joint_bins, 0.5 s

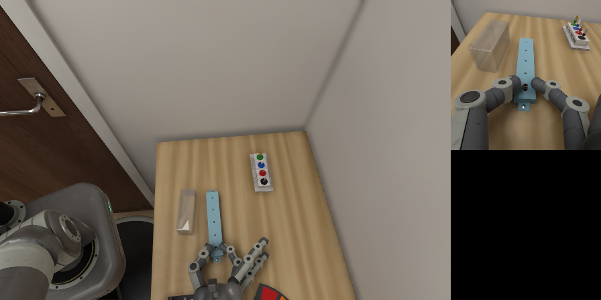R joints 79 36 24 123 14 85 -89, 385 -139 40, 33 84 -42, 94 -35 4, 15, tips 0 -20 176, 30 123 159, 0 18 178, -30 125 157. Torso joints 593. Camera 354 -250 763, 22 45 -87, 90 -44 0

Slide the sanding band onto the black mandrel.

128 130 127 127 128 127 128 12 128 132 128 128 127 128 128 125 128 128 128 128 128
